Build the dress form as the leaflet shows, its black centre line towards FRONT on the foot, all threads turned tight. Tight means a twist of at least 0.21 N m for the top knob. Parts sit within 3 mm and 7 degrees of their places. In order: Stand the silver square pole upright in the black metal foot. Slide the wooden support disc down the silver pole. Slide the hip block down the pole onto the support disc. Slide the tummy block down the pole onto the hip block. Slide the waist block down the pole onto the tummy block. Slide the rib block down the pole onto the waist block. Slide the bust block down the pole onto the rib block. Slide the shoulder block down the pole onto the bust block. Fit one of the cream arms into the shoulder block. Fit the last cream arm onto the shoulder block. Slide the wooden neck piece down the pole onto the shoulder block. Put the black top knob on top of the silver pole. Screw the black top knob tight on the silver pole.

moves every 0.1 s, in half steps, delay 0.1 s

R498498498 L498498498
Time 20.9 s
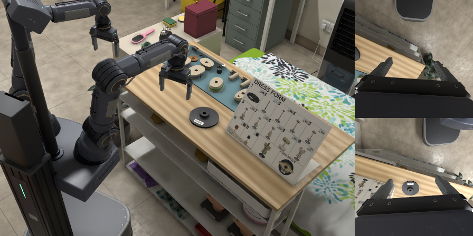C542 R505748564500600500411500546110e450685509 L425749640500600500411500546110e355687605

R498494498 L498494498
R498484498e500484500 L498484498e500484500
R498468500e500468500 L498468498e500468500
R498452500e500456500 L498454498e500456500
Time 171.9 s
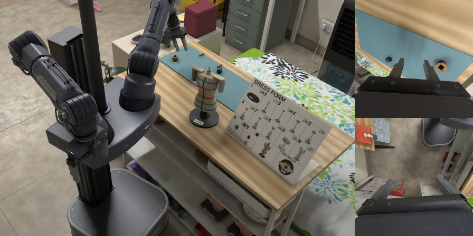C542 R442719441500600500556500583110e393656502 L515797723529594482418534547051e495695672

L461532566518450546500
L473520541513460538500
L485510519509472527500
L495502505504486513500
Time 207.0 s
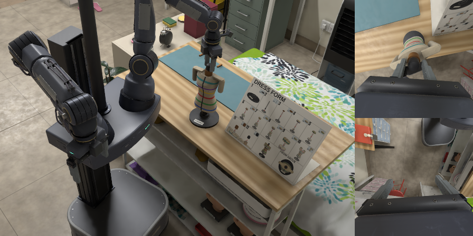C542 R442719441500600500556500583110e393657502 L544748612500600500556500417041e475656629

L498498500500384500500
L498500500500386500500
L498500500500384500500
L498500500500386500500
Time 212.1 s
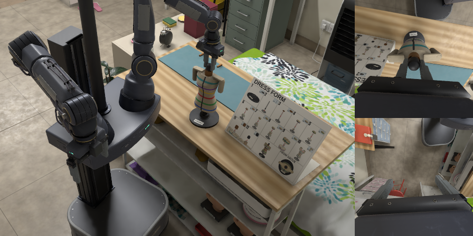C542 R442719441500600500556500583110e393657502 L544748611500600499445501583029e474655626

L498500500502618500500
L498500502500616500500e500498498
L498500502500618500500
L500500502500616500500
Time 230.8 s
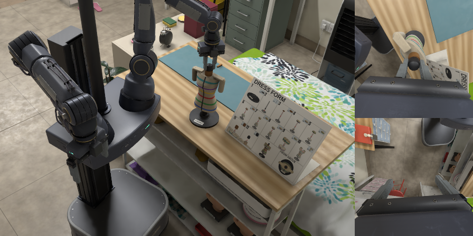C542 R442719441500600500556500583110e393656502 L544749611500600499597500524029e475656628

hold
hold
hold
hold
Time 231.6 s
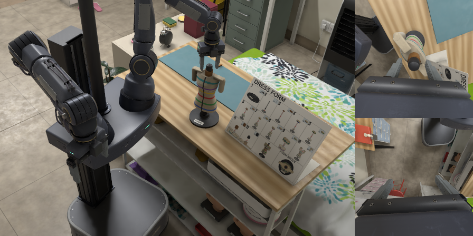C542 R442719441500600500556500583110e393656502 L544747612500600499597501524060e475656628

L500440500
L500424500
L498418500
L498422500
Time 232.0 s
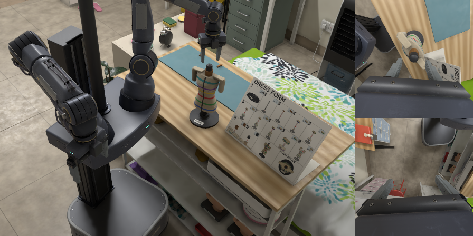C542 R442719441500600500556500583110e393656502 L544734611500600499597500524060e470656629

L498436502
L500454502
L498476500
L498492500
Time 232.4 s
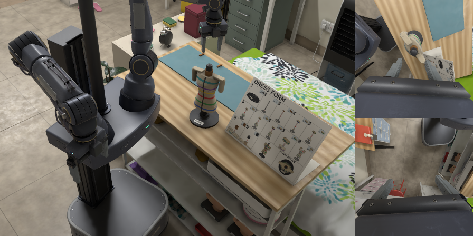C542 R442719441500600500556500583110e393656502 L544724611500600499597500524060e468656630

hold
hold
hold
hold
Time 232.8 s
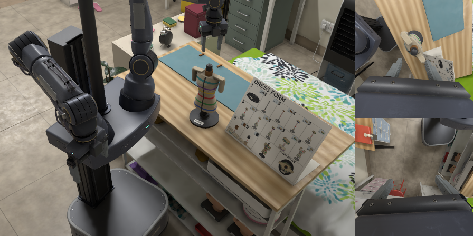C542 R442719441500600500556500583110e393656502 L544724611500600499597500524060e468657630

hold
hold
hold
hold
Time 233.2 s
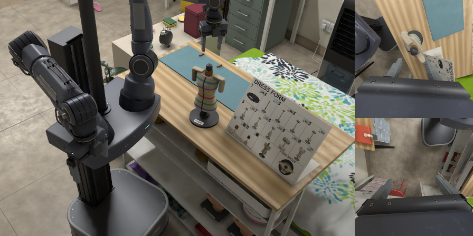C542 R442719441500600500556500583110e393656502 L544724611500600499597500524060e468656630

done
